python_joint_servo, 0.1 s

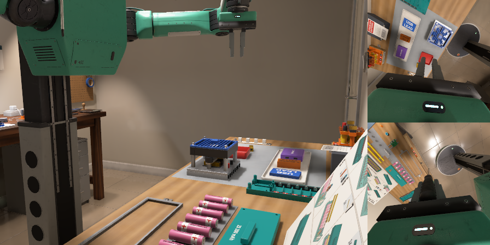R joints 155 71 -115 130 -51 106 -12, 334 -327 537, -1 0 -100, -95 32 1, 29. L joints 92 33 -82 98 93 -99 -7, 588 122 372, 0 0 -100, -96 -29 0, 18. Torso joints 789. Base. Camera 877 -852 309, -43 89 -15, 90 44 -1
right.servo_j([2.704, 1.243, -2.013, 2.274, -0.888, 1.847, -0.204])
right.gripper.move(0.029)
left.servo_j([1.612, 0.570, -1.435, 1.719, 1.623, -1.721, -0.120])
left.gripper.move(0.018)
torso.move(0.789)
base.move(0.000, 0.000, 0.000)

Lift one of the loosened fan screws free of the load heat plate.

right.servo_j([2.703, 1.245, -2.014, 2.274, -0.889, 1.847, -0.205])
right.gripper.move(0.000)
left.servo_j([1.611, 0.569, -1.435, 1.719, 1.623, -1.720, -0.119])
